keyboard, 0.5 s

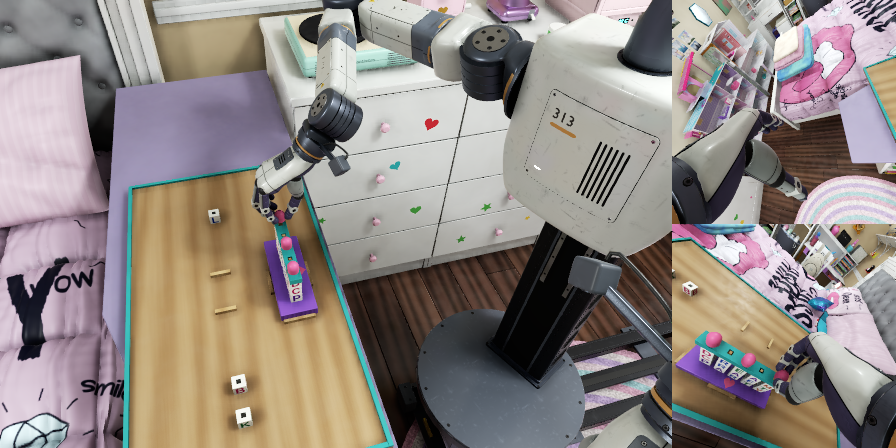R -100 666 668, -3 100 -2, -97 -3 -26, 12, tips 15 33 124, 21 59 125, 3 61 125, -13 54 121, -28 56 110. L 177 453 105, 0 100 0, 77 0 64, 96, tips 15 12 123, 21 -106 124, 4 -106 125, -13 -107 122, -28 -104 102. Base. Camera 1546, 1 72 70, 100 -1 0

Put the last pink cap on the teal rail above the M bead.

R> f7 x12 thumb -1 0 0
